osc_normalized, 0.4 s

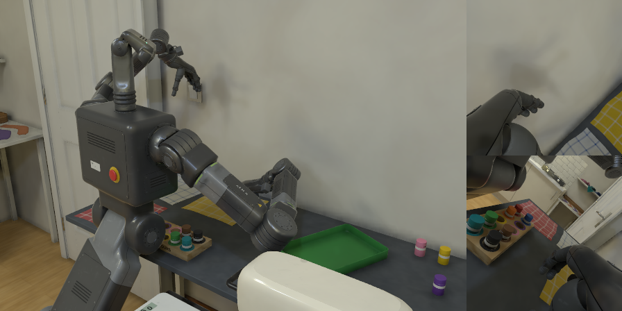R 298 -195 111, -7 24 -97, -23 94 25, 53, tips 15 13 124, 24 81 125, 6 81 125, -10 40 66, -22 39 60. L 419 202 445, 0 0 -100, -99 10 0, 96, tips 15 12 123, 21 -106 124, 4 -106 125, -13 -107 122, -28 -104 102. Base. Camera -760 -1121 831, 69 63 -35, 67 -74 0

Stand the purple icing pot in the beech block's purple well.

[0.360, -0.225, 0.015, 0.002, -0.004, -0.455, -0.19, -0.001, -0.007, 0.000, 0.000, 0.015, 0.004, 0.001, 0.009, 0.001, 0.000, 0.000, 0.000, 0.000, 0.000, 0.000, 0.000, 0.000, 0.000, 0.000, 0.000, 0.000, -1.00, 0.000, 0.000, 0.000, 0.000, 0.000, 0.000, 0.000, 0.000, 0.000, 0.000, 0.000, 0.000, 0.000, 0.000, 0.000, 0.000, 0.000, 0.000]
